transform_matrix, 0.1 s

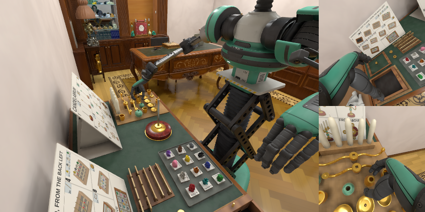R 478 -379 43, 10 35 -93, 76 -63 -15, 47, tips 15 16 124, 24 78 125, 6 78 125, -10 41 66, -22 39 60. L 395 429 315, 0 1 -100, -100 0 0, 96, tips 15 12 123, 21 -106 124, 4 -106 125, -13 -107 122, -28 -104 102. Base. Camera 734 544 579, -34 -77 -53, -91 41 0
right matrix: 0.640 0.761 0.105 0.478 0.694 -0.631 0.346 -0.379 0.330 -0.149 -0.932 0.043; gripper: 0.047; thumb: 0.015 0.016 0.124; index: 0.024 0.078 0.125; middle: 0.006 0.078 0.125; ring: -0.010 0.041 0.066; little: -0.022 0.039 0.060
left matrix: -0.002 -1.000 -0.002 0.395 -1.000 0.002 0.008 0.429 -0.008 0.002 -1.000 0.315; gripper: 0.096; thumb: 0.015 0.012 0.123; index: 0.021 -0.106 0.124; middle: 0.004 -0.106 0.125; ring: -0.013 -0.107 0.122; little: -0.028 -0.104 0.102
base: 0.000 0.000 0.000

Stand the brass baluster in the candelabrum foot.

right matrix: 0.640 0.761 0.106 0.477 0.694 -0.632 0.345 -0.379 0.330 -0.148 -0.932 0.038; thumb: 0.015 0.017 0.124; index: 0.023 0.078 0.125; middle: 0.006 0.077 0.125; little: -0.021 0.039 0.060
